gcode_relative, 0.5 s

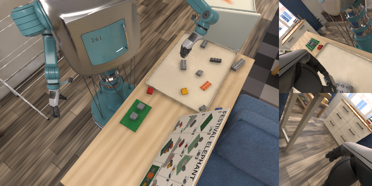R 90 -346 695, 0 0 -100, 77 -64 0, 96, tips 15 -12 123, 21 106 124, 4 106 125. L 250 389 878, -1 1 -100, -22 98 1, 15, tips 15 -25 124, 15 -66 125, 6 -45 63. Base. Camera 754 -171 1658, -46 24 -86, 50 87 -3

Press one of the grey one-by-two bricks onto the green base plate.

T2 G91 G1 X107.7 Y-84.8 Z6.2 A0.0 B0.6 C29.8 S0.1
